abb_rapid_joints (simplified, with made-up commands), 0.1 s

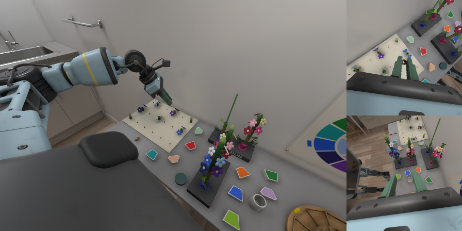R joints 114 43 -60 105 -62 80 -31, 463 -90 329, -8 67 -74, 99 12 0, 42. L joints 95 84 -63 109 -79 63 -21, 502 402 183, 40 -38 -83, -68 -73 0, 13. Torso joints 398. Base. Head 44 42. Camera 177 59 522, 53 52 -67, 70 -71 0
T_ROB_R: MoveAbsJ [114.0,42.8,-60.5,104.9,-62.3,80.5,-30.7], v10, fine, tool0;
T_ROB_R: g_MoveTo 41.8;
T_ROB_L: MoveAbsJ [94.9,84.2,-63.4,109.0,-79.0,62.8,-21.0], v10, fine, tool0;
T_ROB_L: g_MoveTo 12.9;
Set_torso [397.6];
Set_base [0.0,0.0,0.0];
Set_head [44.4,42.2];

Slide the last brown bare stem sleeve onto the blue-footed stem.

T_ROB_R: MoveAbsJ [113.9,42.8,-60.5,104.9,-62.3,80.4,-30.7], v10, fine, tool0;
T_ROB_L: MoveAbsJ [98.4,76.8,-61.2,108.3,-82.0,68.1,-15.5], v300, fine, tool0;
T_ROB_L: g_MoveTo 0.3;
Set_base [-0.1,0.1,0.0];
